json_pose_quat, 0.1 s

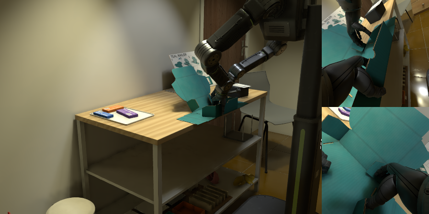R 435 -85 840, -7 11 -99, 98 17 -5, 72, tips 12 -4 104, 17 80 105, 3 82 105, -11 83 102, -23 82 89. L 345 52 816, -5 5 -100, -70 71 7, 55, tips 13 -10 104, 18 -76 105, 3 -80 104, -10 -68 102, -23 -69 92. Base. Camera -521 1587 1339, 62 -73 -27, -76 -64 -1
{"right": {"position": [0.435, -0.085, 0.840], "rotation": [0.061, -0.645, -0.762, -0.019], "gripper": 0.072, "thumb": [0.012, -0.004, 0.104], "index": [0.017, 0.080, 0.105], "middle": [0.003, 0.082, 0.105], "ring": [-0.011, 0.083, 0.102], "little": [-0.023, 0.082, 0.089]}, "left": {"position": [0.345, 0.052, 0.816], "rotation": [0.012, 0.382, -0.924, -0.031], "gripper": 0.055, "thumb": [0.013, -0.010, 0.104], "index": [0.018, -0.076, 0.105], "middle": [0.003, -0.080, 0.104], "ring": [-0.010, -0.068, 0.102], "little": [-0.023, -0.069, 0.092]}, "base": [0.000, 0.000, 0.000]}

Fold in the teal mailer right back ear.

{"right": {"position": [0.440, -0.077, 0.835], "rotation": [0.061, -0.651, -0.756, -0.020], "gripper": 0.073, "thumb": [0.013, -0.003, 0.104], "index": [0.018, 0.082, 0.105], "ring": [-0.011, 0.082, 0.102], "little": [-0.024, 0.083, 0.089]}, "left": {"position": [0.342, 0.057, 0.806], "rotation": [0.019, 0.383, -0.922, -0.049], "gripper": 0.040, "index": [0.018, -0.070, 0.105], "middle": [0.003, -0.074, 0.105]}}
